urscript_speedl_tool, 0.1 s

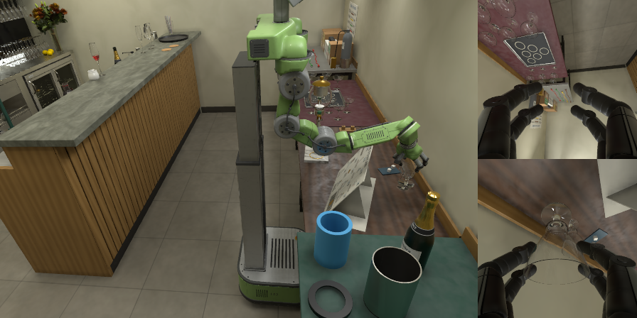R 699 794 1139, 40 87 30, -61 0 79, 55, tips 19 -36 146, 18 34 146, -18 39 146, -18 -40 147. L 286 495 2124, 25 71 66, -94 0 35, 42, tips 18 29 147, 18 -29 147, -18 -28 146, -18 28 146. Base. Camera 1022, -4 53 85, 100 7 0

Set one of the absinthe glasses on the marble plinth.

speedl(in_tool([-0.147, 0.059, -0.169, -0.32, 0.01, -0.59]), a=5) # right
rq_move(174) # right
set_thumb([0.000, 0.000, 0.000]) # right
set_index([0.000, 0.000, 0.000]) # right
set_middle([0.000, 0.000, 0.000]) # right
set_ring([0.000, 0.000, 0.000]) # right
speedl(in_tool([0.000, 0.000, 0.000, 0.00, 0.00, 0.00]), a=5) # left
rq_move(170) # left
set_thumb([0.000, 0.000, 0.000]) # left
set_index([0.000, 0.000, 0.000]) # left
set_middle([0.000, 0.000, 0.000]) # left
set_ring([0.000, 0.000, 0.000]) # left
set_base([0.000, 0.000, 0.00])
